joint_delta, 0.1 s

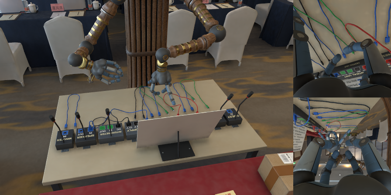R joints 89 36 -76 104 100 -101 -119, 530 -307 223, 0 88 -48, -70 34 62, 37, tips 0 -29 179, 29 0 178, 0 28 178, -29 0 179. L joints 20 68 -98 95 67 -85 8, 609 -48 101, -1 0 -100, -36 93 0, 15, tips 0 18 161, 140 0 163, 0 -17 160, -142 0 161. Torso joints 384. Base. Camera 1771 -372 965, -79 16 -60, 19 98 0

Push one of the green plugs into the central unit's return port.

R500499499500500500500499t500500500i500500500m500500500r500500500 L498477486465474526480495t500497499i503500497m500505498r499500499 B500500500
